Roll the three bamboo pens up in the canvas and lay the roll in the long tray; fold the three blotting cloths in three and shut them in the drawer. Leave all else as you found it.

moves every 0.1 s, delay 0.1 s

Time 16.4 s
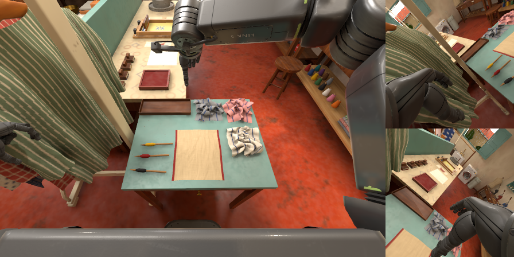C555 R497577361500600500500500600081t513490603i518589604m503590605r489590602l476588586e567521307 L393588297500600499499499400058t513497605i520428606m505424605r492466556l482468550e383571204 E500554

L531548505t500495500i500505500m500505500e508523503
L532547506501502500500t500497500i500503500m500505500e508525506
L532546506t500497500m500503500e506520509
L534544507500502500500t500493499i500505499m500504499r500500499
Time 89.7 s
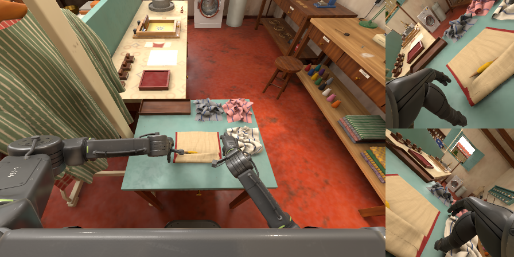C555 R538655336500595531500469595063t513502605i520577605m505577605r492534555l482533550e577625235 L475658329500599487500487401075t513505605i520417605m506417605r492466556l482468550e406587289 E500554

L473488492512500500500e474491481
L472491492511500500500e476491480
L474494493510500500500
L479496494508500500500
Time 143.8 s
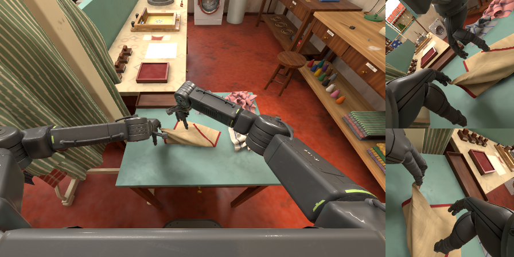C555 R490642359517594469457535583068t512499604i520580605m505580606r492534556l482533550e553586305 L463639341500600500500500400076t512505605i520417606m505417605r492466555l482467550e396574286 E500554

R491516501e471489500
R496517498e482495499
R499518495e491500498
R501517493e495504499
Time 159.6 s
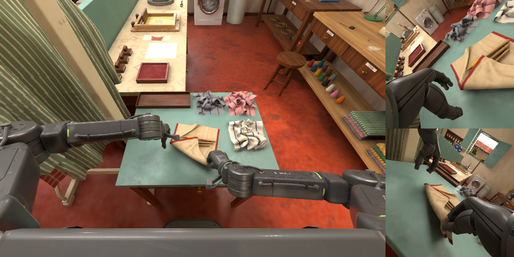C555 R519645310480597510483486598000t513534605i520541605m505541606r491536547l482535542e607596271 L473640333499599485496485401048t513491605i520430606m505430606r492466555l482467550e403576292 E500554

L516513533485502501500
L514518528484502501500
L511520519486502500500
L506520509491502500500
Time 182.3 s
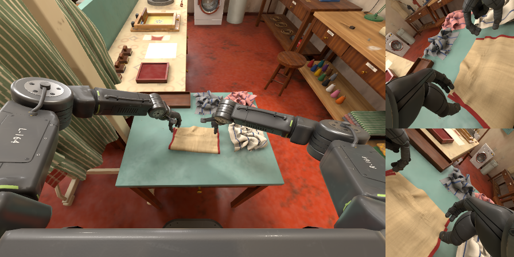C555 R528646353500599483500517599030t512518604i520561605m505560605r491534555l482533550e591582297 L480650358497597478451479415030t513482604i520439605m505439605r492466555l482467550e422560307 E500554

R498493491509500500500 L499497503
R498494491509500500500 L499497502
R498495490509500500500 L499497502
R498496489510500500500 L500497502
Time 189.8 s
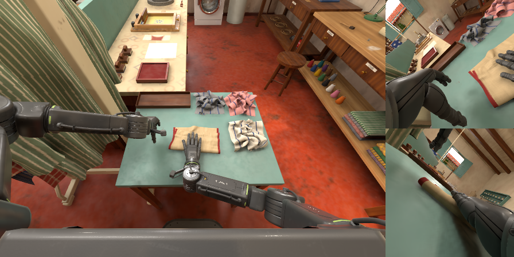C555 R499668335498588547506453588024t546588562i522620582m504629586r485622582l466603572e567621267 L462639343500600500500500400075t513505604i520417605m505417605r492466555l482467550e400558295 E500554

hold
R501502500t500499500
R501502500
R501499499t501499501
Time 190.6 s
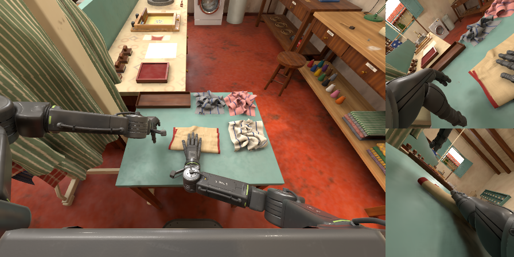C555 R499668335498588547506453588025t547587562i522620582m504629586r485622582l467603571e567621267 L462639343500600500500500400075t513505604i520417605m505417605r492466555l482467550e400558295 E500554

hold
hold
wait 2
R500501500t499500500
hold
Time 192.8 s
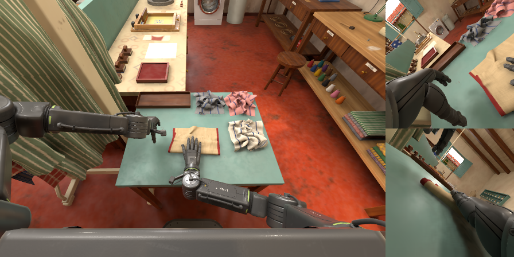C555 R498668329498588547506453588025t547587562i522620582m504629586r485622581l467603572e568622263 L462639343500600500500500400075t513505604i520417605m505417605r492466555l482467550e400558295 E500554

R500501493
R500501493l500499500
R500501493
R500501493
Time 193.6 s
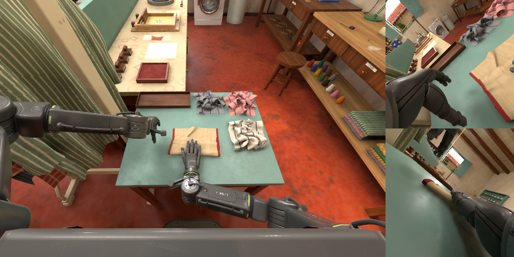C555 R498668325498588548506453588025t546587563i522620582m504629586r485623581l467603571e568623261 L462639343500600500500500400075t513505604i520417605m505417605r492466555l482467550e400558295 E500554

R500501493l500500501
R500501494
hold
Rl500501499
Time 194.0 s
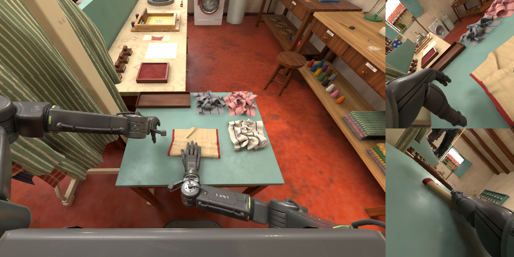C555 R498668323498588548506453588025t546587563i522621581m504629586r485622580l467603572e569623260 L462639343500600500500500400075t513505604i520417605m505417605r492466555l482467550e400558295 E500554

Rl500501498
Rr500500502
Rr500500502
Rr500499503l500501499
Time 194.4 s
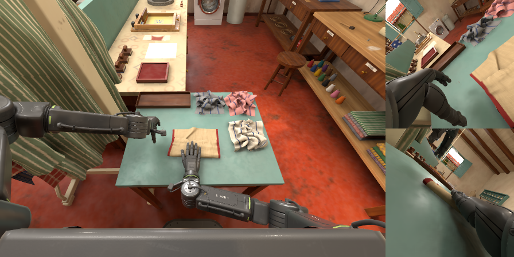C555 R498668323498588548506453588025t546587562i522621581m504629586r485622580l467603572e569623260 L462639343500600500500500400075t513505604i520417605m505417605r492466555l482467550e400558295 E500554

Rt500499500r500499502
Rt499500500l499501498
Rt498500500r500499501
Rt498501500r500498502
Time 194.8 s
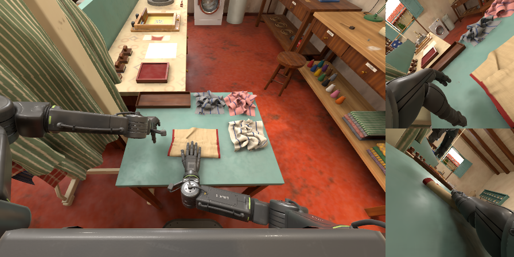C555 R498668323498588548506453588025t546587562i522621581m504629586r485623581l467604571e569623260 L462639343500600500500500400075t513505604i520417605m505417605r492466555l482467550e400558295 E500554

Rt497501501l500501499
Rr500498502l500501499
Rt501500500r500498501
Rt502500500r500498501l500501499
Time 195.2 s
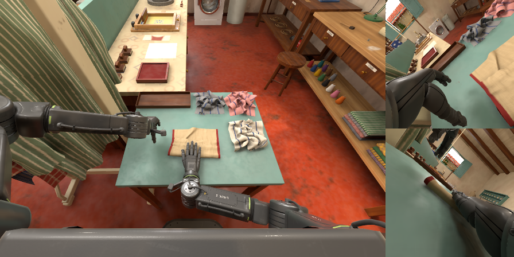C555 R498668323498588548506452588024t543588563i522621581m504629586r485622581l466604571e569623260 L462639343500600500500500400075t513505604i520417605m505417605r492466555l482467550e400558295 E500554

Rt503499500r500498500
hold
Rr500498499
Rt502500500r500500498
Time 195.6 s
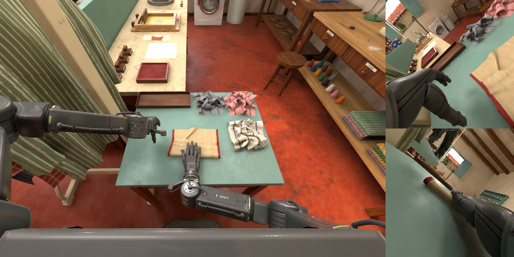C555 R498668323498588548506452588025t545588562i522621581m504629586r485621582l466604570e569623260 L462639343500600500500500400075t513505604i520417605m505417605r492466555l482467550e400558295 E500554

Rr500499501
Rr500501501
Rt501499501r500500502
Rr500499503
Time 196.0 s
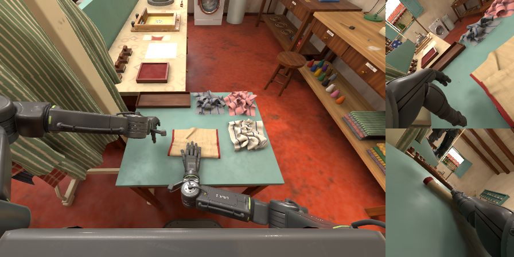C555 R498668323498588547506453588025t547588562i522621581m504629586r485621581l466604570e569623260 L462638343500600500500500400075t513505604i520417605m505417605r492466555l482467550e400558295 E500554

Rr500500501
hold
Rt500500501
Rr500499501
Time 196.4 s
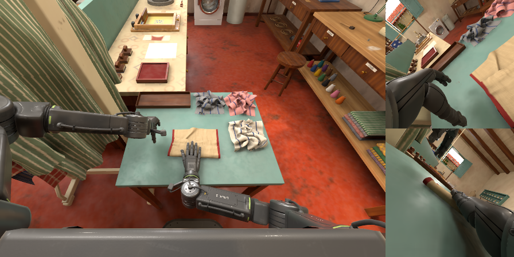C555 R498668323498588548506453588025t547587562i522621581m504629586r485622581l466604570e569623260 L462638343500600500500500400075t513505604i520417605m505417605r492466555l482467550e400558295 E500554

hold
R500500497t501499501
R500501496t500499501
R500501494r500499501
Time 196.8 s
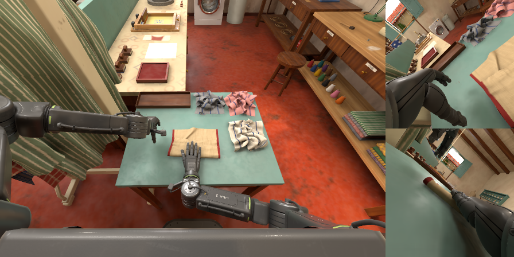C555 R498668323498588548506453588025t547587562i522621581m504629586r485622581l466604570e569623260 L462639343500600500500500400075t513505604i520417605m505417605r492466555l482467550e400558295 E500554

R501501494
R501500493
R501501494
R500501494r500499502
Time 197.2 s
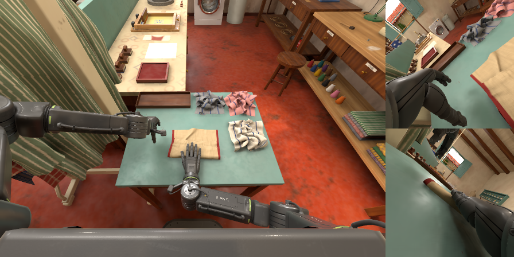C555 R498668321498588548506453588025t547587562i522621581m504629586r485622581l466604570e569623259 L462639343500600500500500400075t513505604i520417605m505417605r492466555l482467550e400558295 E500554

R500501494
R500501493r500498502
R501501493r500499501
R501501493r500499501
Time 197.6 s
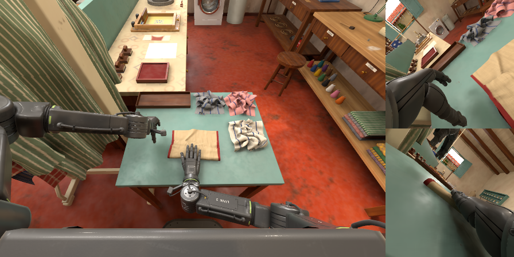C555 R498668319498588548506452588025t547587562i522621581m504629586r485623581l466604570e569624258 L462639343500600500500500400075t513505604i520417605m505417605r492466555l482467550e400558295 E500554

R501501493r500498502
R500500494
R500500494t502499501r500497503
R500501494i500499501
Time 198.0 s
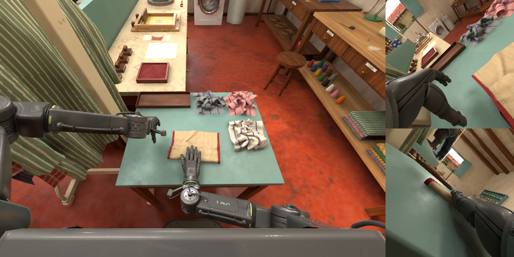C555 R498668317498588548506452588025t547587562i522621581m504629586r485622581l466604570e569624256 L462639343500600500500500400075t513505604i520417605m505417605r492466555l482467550e400558295 E500554

R500501494t500500501
R500501495t498500501
hold
Rt498501500
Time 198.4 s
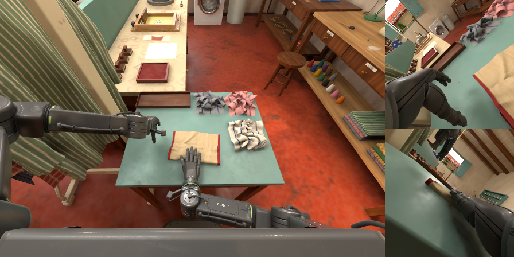C555 R498668315498588548506452588026t548587563i522621581m504629586r485622581l466604570e570624255 L462639343500600500500500400075t513505604i520417605m505417605r492466555l482467550e400558295 E500554

hold
hold
R500498499r501497504
R500495499t501500500m500499500r501496504e499501494
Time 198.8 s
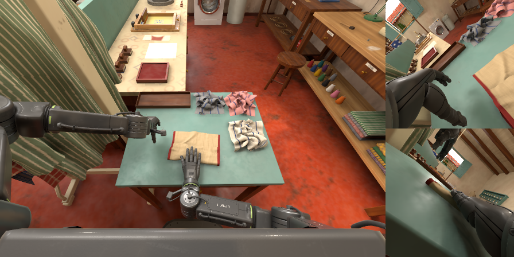C555 R498668315498588548506452588025t546587563i522621581m504629585r485622581l466604570e570624255 L462639343500600500500500400075t513505604i520417605m505417605r492466555l482467550e400558295 E500554

R501491499e500502491
R501486499r500497503e500502490
R501482500t498501500i500500499r500499501e501503489
R502480500499499500500m500501500r499502498e501503486
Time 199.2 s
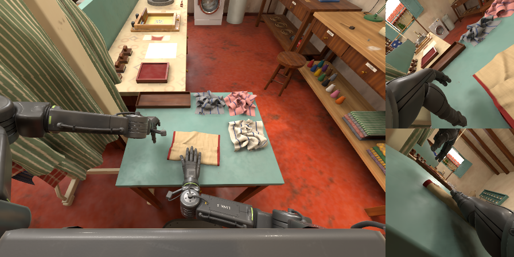C555 R498666315498588547506453588025t547587563i522620582m504628586r486619585l466604570e570625253 L462639343500600500500500400075t513505604i520417605m505417605r492466555l482467550e400558295 E500554

R508476503497498501500t499500500r500503497e506502483
R516473507495496502500i500501500e512500481
R526470512494495503500t501500500i500500501e521496486
R534470515494495502500i500500501
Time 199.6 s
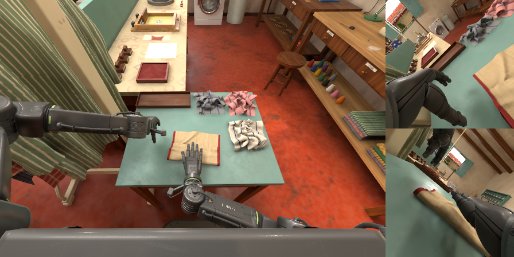C555 R500658316496590544504456590025t545587563i522620581m504629585r485621582l466604570e572625247 L462638343500600500500500400075t513505604i520417605m505417605r492466555l482467550e400558295 E500554

R537472515494496503500
R538476514494496503500m500500499
R537480513494497504500i500500499
R538482512494498504500i500501499m500500499
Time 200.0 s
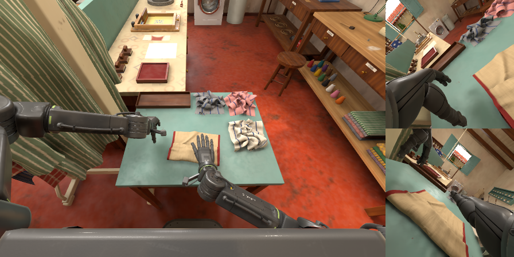C555 R510650321491592537501463593025t547587563i522621582m504629586r486621582l466604570e583622247 L462639343500600500500500400075t513505604i520417605m505417605r492466555l482467550e400558295 E500554

R539484511493499504500i500500499m500500501
R540486511494499504500m500500501
R535489509495499504500e534477507
R529493507496499503500m500500499
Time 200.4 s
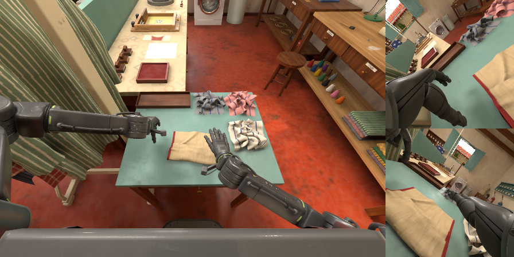C555 R523644325486594530500470595025t547587563i522621581m504630585r486621582l466604570e595615249 L462639343500600500500500400075t513505604i520417605m505417605r492466555l482467550e400558295 E500554

R518496504m500501498
hold
Rm500501498
hold
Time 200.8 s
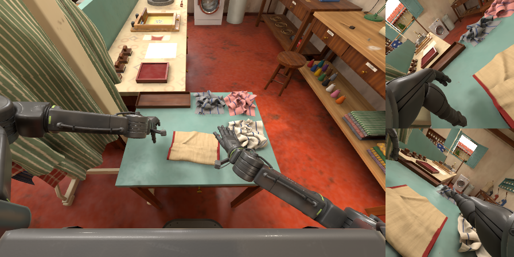C555 R531642327482595525500475597024t547587563i522620581m504628587r486621582l466604570e602610251 L462638343500600500500500400075t513505604i520417605m505417605r492466555l482467550e400558295 E500554

hold
L506499496500501500500t500505499i500494499m500494500
R501499499500500501500 L513500493501502500500t500506499m500493500
R503498499 L522500489501503500500
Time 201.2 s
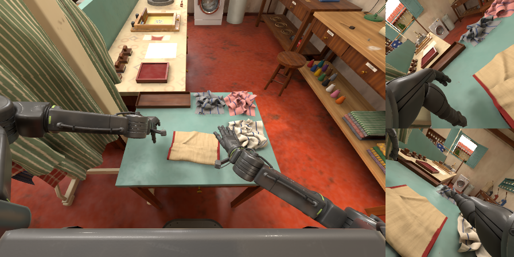C555 R532641327482595525500475597024t547587563i522620581m504627588r486621582l466604570e603610251 L462638343500600500500500400078t513506604i520416605m505416605r492466555l482467550e400558295 E500554

R504498499500500502500 L528501486501504500500
R506497499500499502500 L531501484501504500500
R506497499500499502500 L532502484501505500500e519506513
R508496499500499502500 L531502484501505499500e519506512
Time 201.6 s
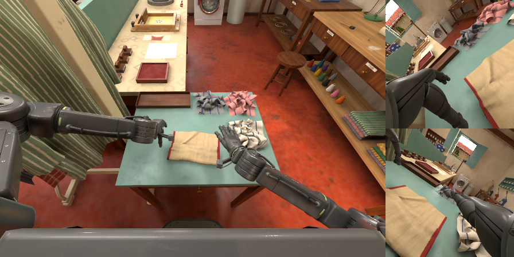C555 R533641327481595525500475597024t547587563i522620581m504627589r486621582l466604570e604609250 L469639340500600501496501400081t513510603i520411604m505410605r492466555l482467550e404560298 E500554

R508496499500500502500 L531503484501505499500e521507512
R509495499501500503500 L530504484501505499500e521509511
R510495499501499503500 L529505484501504500500
R512495499500498502500 L530506484502504500500
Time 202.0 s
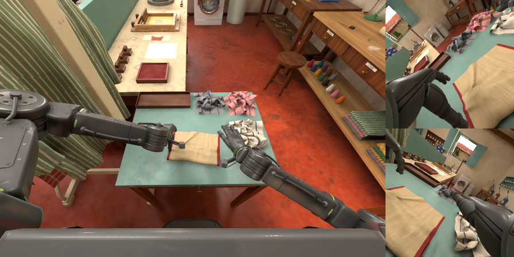C555 R535640327478594525500475597024t547587563i522620581m504627589r486621582l466604570e607606249 L481640334500600502490502401081t513510603i520411604m505410605r492466555l482467550e411563302 E500554

R514494499500496502500 L531507483502504500500
R516493499500495502500 L532511482
R517492499500494503500 L530514483501503499500e527517507
R515493499500494502500 L523516487e523515505
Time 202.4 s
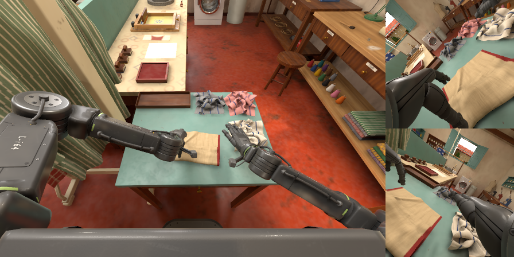C555 R540638327474594524497474597024t547587563i522620581m504627589r486621582l466604570e612601248 L492642329500600504485504401081t513511603i520411604m505410605r492466555l482467550e419567305 E500554

R510495499500495502500 L514516491501502500500
R504498499 L506516496
L502515497
L499514499
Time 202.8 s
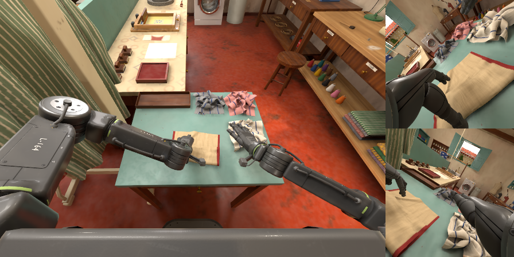C555 R544636327471593522492474596024t547587563i522620581m504627589r486621582l466604570e617594247 L498648325500600505483505402081t513511603i520411604m505410605r492466555l482467550e425572307 E500554

L499513499
L499513499
L499512499
L499511499
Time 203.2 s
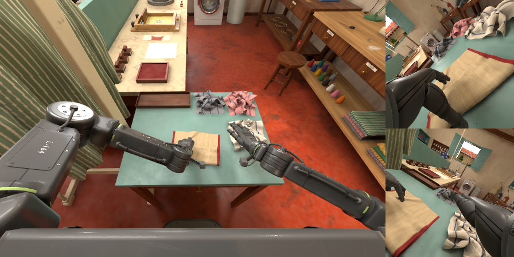C555 R544636327470593522492474596024t547587563i522620581m504627589r486621582l466604570e617594247 L498653325500600505483505402081t513511603i520411604m505410605r492466555l482467550e427576306 E500554

L499508499
hold
L500501499
hold
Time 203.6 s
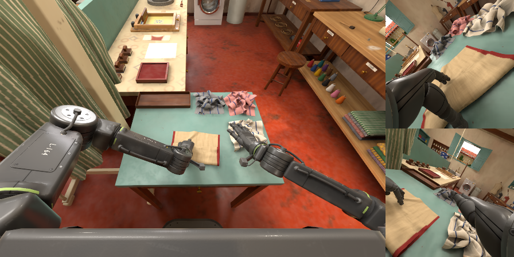C555 R544636327470593522492474596024t547587563i522620581m504627589r486621582l466604570e617594247 L498656325500600505483505402081t513511603i520411604m505410605r492466555l482467550e427578305 E500554

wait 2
L499500499
L498500500e500497501
Le500497501
hold
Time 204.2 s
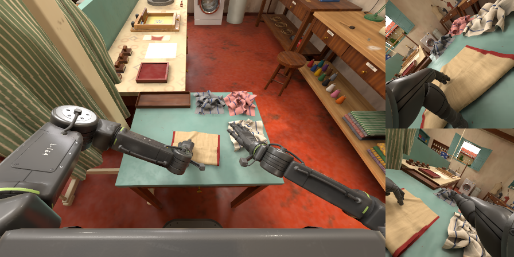C555 R544636327470593522492474596024t547587563i522620581m504627589r486621582l466604570e617594247 L498657325501600505483505402081t513511603i520411604m505410605r492466555l482467550e427578305 E500554

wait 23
L499500499499500499500t500491501i500508501m500505500
Lt500485501i500513501m500511500
Lt500485501i500514501m500512500
L500500499499501500500t500488500i500511500m500512500
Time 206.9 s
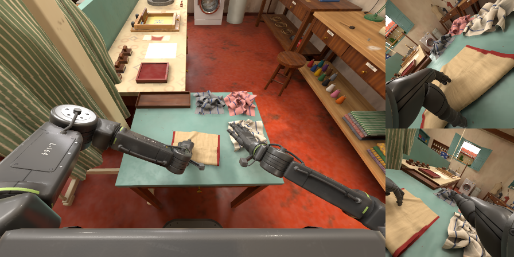C555 R544636327470593522492474596024t547587563i522620581m504627589r486621582l466604570e617594247 L498657325501600504483505402079t513506604i520416605m505413605r492466555l482467550e427578305 E500554

Lt500487500i500511500m500512500
Lt500487500i500511500m500512500
Lt500496500i500504500m500512500
Lt500497500i499500500m500501500
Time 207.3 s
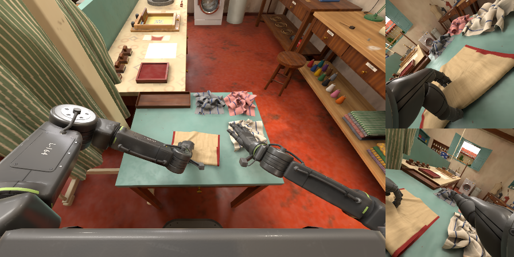C555 R544636327470593522492474596024t547587563i522620581m504627589r486621582l466604570e617594247 L498657325501600503482503402054t512494605i521428606m505428606r492466555l482467550e427577305 E500554

Lt501492500i499501500m500502499r500500499l500500499
Lt501486499i499503499m500504498r500500497l500500498
Lt501485499i500505499
Lm500506499l501500498
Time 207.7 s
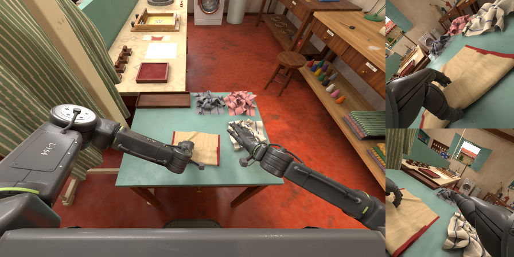C555 R544636327470593522492474596024t547587563i522620581m504627589r486621582l466604570e617594247 L498657325501600503482503402054t513495605i520428606m505428606r492466555l482467550e427577305 E500554

Lt500486499i499506500r500500498l501500498
Lm500507499r500500498
Lr500500498l500500498
Lr500500498l500500498
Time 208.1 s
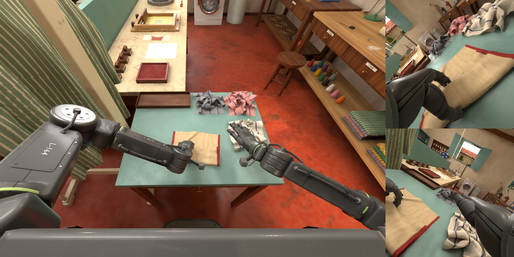C555 R544636327470593522492474596024t547587563i522620581m504627589r486621582l466604570e617594247 L498657325501600503482503402054t513494604i520427605m505428605r492466552l483467547e427577305 E500554

Lr500500498
Lr500500498l500500498
Lr500499498l500499498
Lt501486499
hold
L499499499r500499499l500499499
L499497499499499500500
L499495500498499501500
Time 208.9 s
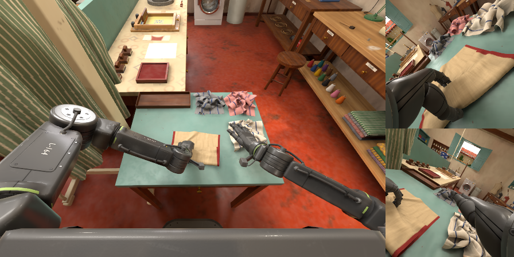C555 R544636327470593522492474596024t547587563i522620581m504627589r486621582l466604570e617594247 L498657325501600503482503402054t513494604i520427605m505428605r492465548l482466543e427577305 E500554

L500493500497500501500r499499499
L500492500495500501500
L500491500494500501500
L500490501494500501500
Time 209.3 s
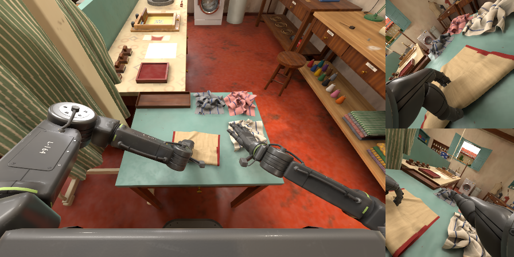C555 R544636327470593522492474596024t547587563i522620581m504627589r486621582l466604570e617594247 L498655325500600500483500402054t513494604i520427605m505428605r491464547l482465543e427576306 E500554

L500491502494500501500
L500492502493500501500
L499493502492500502500
L499492502491500502500e503486505
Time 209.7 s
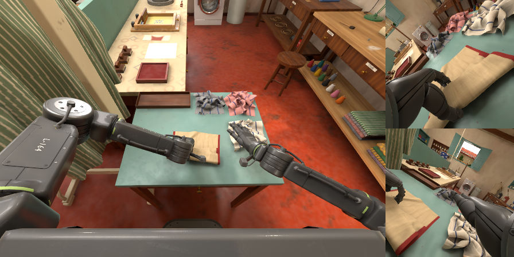C555 R544636327470593522492474596024t547587563i522620581m504627589r486621582l466604570e617594247 L498653326499600492483492402054t513494604i520427605m505428605r491464547l482465543e427573307 E500554

L500493501491500502500
L500493502491500501500
L500493501492500501500
L499493502492500501500
